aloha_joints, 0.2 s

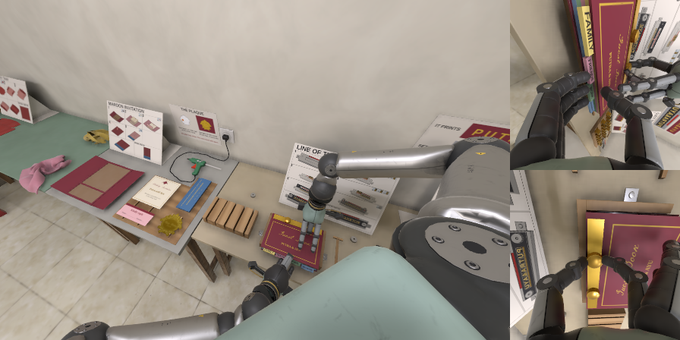R joints 67 78 -96 121 -67 -16 -9, 335 -375 77, -4 3 -100, -76 65 5, 18, tips 0 -19 144, 23 97 134, 0 17 146, -23 96 134. L joints 34 12 -112 108 27 -48 -147, 258 -231 67, 37 -72 -58, 26 -52 81, 16, tips 0 18 144, 23 -16 146, 0 -16 147, -23 -16 146. Torso joints 829. Base. Head -26 46. Camera 125 -38 756, 62 -30 -72, -44 -90 0
[0.597, 0.205, -1.962, 1.882, 0.478, -0.843, -2.563, 0.13, 0.000, 0.018, 0.144, 0.023, -0.016, 0.146, 0.000, -0.016, 0.147, -0.023, -0.016, 0.146, 1.166, 1.356, -1.682, 2.109, -1.178, -0.276, -0.165, 0.15, 0.000, -0.019, 0.144, 0.023, 0.097, 0.134, 0.000, 0.017, 0.146, -0.023, 0.096, 0.134, 0.829, 0.000, 0.000, 0.000, -0.453, 0.807]

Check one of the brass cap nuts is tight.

[0.598, 0.204, -1.961, 1.879, 0.476, -0.839, -2.563, 0.13, 0.000, 0.019, 0.144, 0.023, -0.008, 0.144, 0.000, -0.017, 0.146, -0.023, -0.016, 0.146, 1.167, 1.356, -1.679, 2.109, -1.180, -0.273, -0.155, 0.03, 0.000, 0.006, 0.131, 0.023, 0.090, 0.139, 0.000, -0.021, 0.124, -0.023, 0.089, 0.139, 0.829, 0.000, 0.000, 0.000, -0.452, 0.808]
